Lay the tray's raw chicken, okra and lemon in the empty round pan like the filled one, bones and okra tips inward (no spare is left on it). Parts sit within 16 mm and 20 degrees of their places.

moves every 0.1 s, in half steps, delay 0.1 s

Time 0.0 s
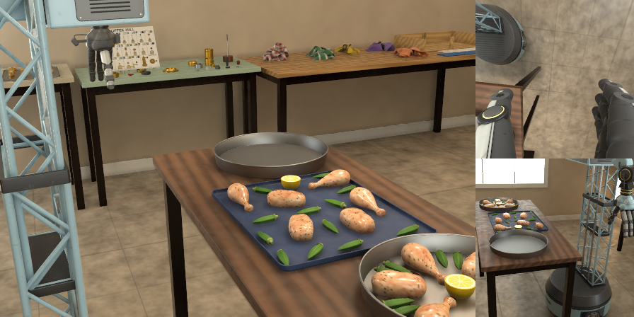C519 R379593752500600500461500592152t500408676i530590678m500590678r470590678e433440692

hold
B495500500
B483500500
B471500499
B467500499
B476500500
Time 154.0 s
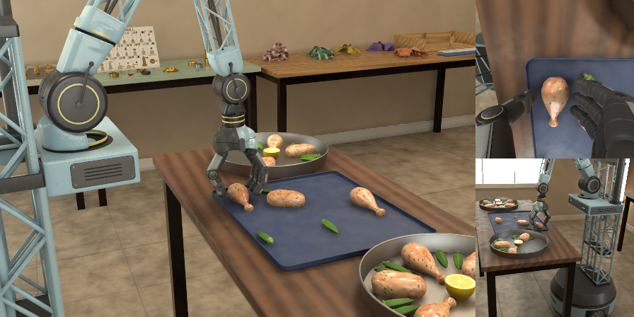C519 R494645613503600501595497532065t500455676i530543678m500543678r470543678e460465600

R500504500t500509500i500491500m500491500r500492500
R500502500t500511500i500489500m500489500r500489500
Rt500503500i500499500m500499500r500498500
Rt500502500i500500499m500499500r500500501
Rt500505499i500500499m500498499r500500499
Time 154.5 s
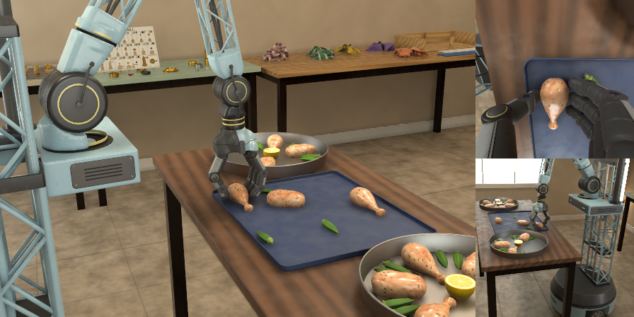C519 R494647613503600501595497532051t500462676i530535678m500536678r470535678e462466601

Rt500510497i500495499m500495499r500496499
Rr500496499
Rt500510498i500494500m500492499r500495500
Rm500490499r500496500
Ri500496500m500489498r500496500
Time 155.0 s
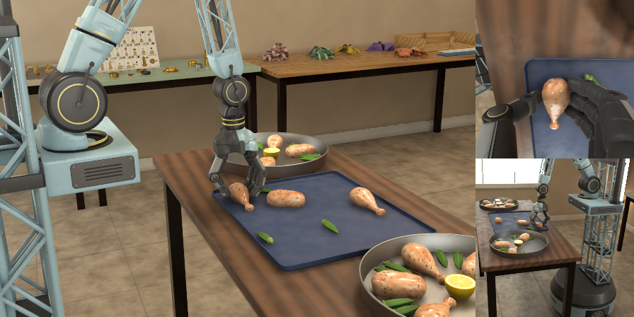C519 R494647613503600501595497532047t500467674i530531677m500537678r470531677e462466601

Rt500508499i500496500m500487498r500497500
Rt500509498i500496499
Ri500496499r500498499
R500498500t500510498m500487498r500498500
R500484500
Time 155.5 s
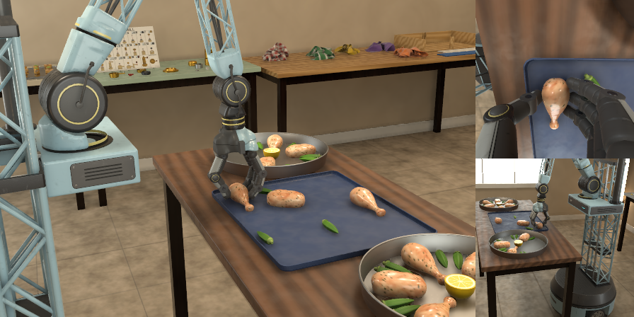C519 R494647613503600501595497532045t500467675i530529677m500536679r470528677e462466601

R500466500
R502450504500506500500
R506444508500514500500
R512450516500526500500
R516458520500534500500
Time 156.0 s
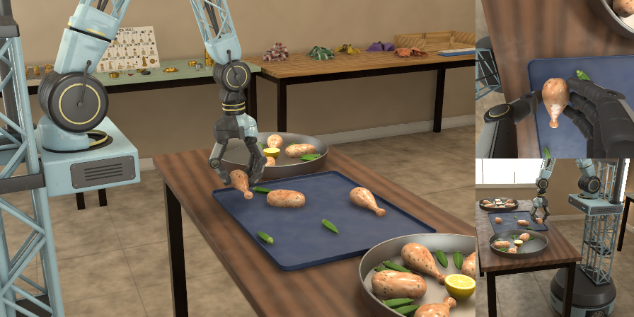C519 R495636615503600501597497525045t500467675i530529677m500536679r470528677e452461598

R521468528500538500500
R525476531500538500500
R527482535500538500500
R529488537500538500500
R529494537500538500500e499512544
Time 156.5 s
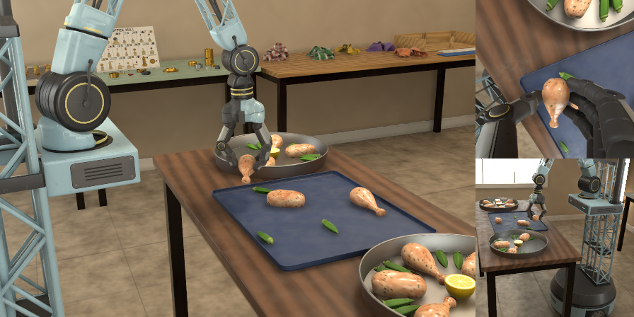C519 R501629623503600500599497490045t500467675i530529677m500536679r470528677e445459603

R531498537500538500500e501514546
R531500539500538500500e505516542
R531500537500538500500e505516538
R531498537500538498500e505518536
R529498537500538498500e503518538
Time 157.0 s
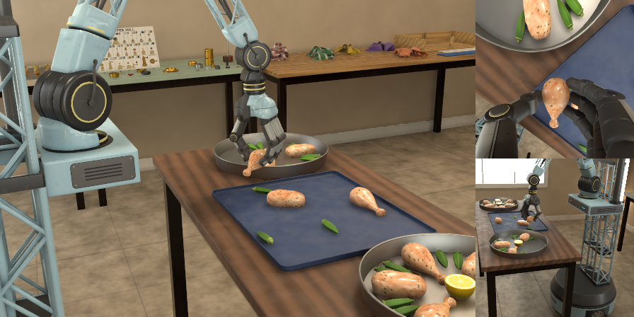C519 R508629632503600499591497459045t500467675i530529677m500536679r470528677e446463614

R531498537500538500500
R531500537500538500500t500508498m500487496
R531500537500538500500
R529500537500540498500
R529500537502538498500
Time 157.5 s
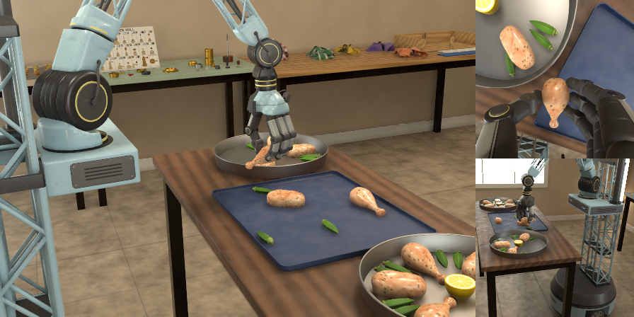C519 R517628643502600497568497427045t500467675i530528677m500535679r470528677e447468624

R531500537502538500500
R531498537500538500500t500510498
R531500537500538500500
R529500539500538500500
R531500537500538500500
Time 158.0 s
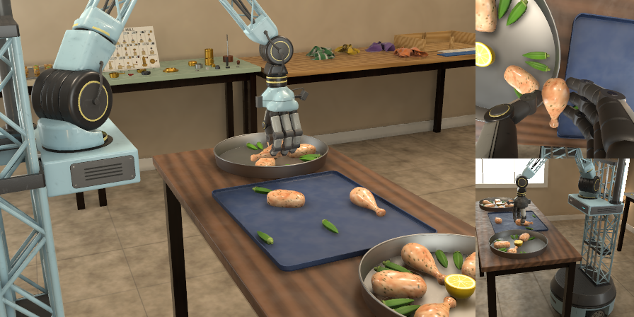C519 R524629652501600497541497409045t500467675i530528677m500535678r470527677e448474635

R531500537500538498500
R531500537502538498500
R529500537502538500500
R531500537500538500500
R531502537500538500500
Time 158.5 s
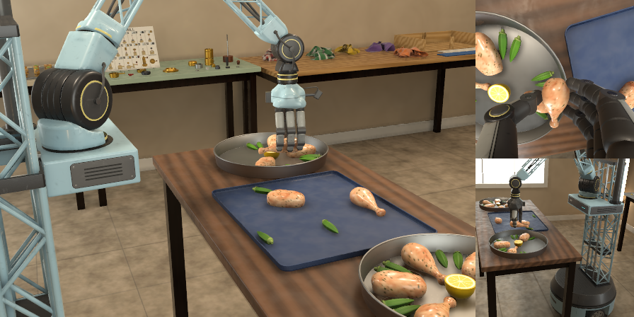C519 R532629662500600497505497400045t500467676i530528677m500535678r470527677e449482644

R531504537500540500500
R529506535502540500500
R527508535502538500500t500509498m500488497
R525508531500538500500
R525510527500538498500
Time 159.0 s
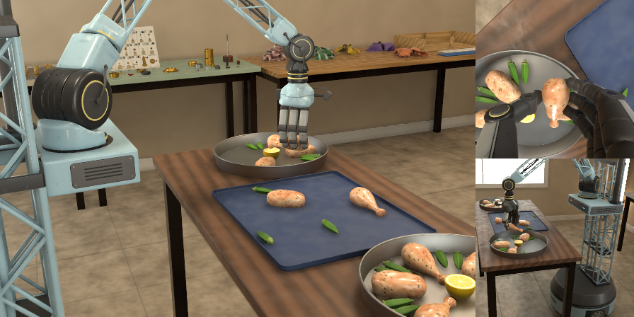C519 R541630673499600497466497406045t500467676i530528677m500535678r470527677e451491654

R519512522500538498500
R514512518500538500500
R510510512502538500500
R508510508502536500500
R504504504500522500500
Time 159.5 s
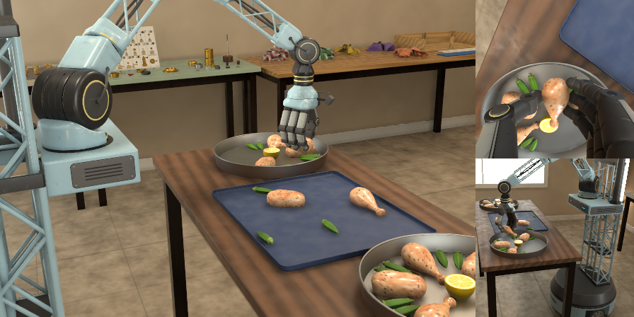C519 R545634678498600498435497424045t500467676i530528677m500535678r470527677e452499660

R502502500500508500500
R500500500
hold
R500502500
R498520498
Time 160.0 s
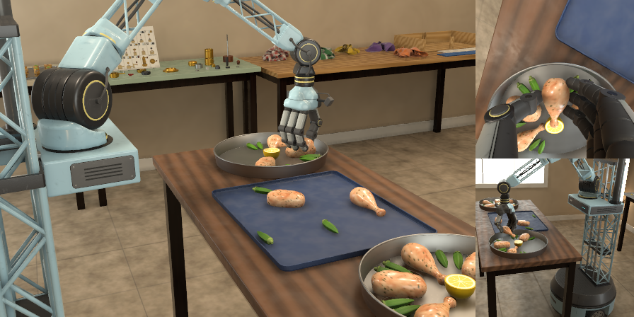C519 R545634679498600498430497429045t500467676i530528677m500535678r470527677e452501661

R498536496
R500542496500502500500
R500538498
R500530498
R500518500t500506499i500498500m500491498
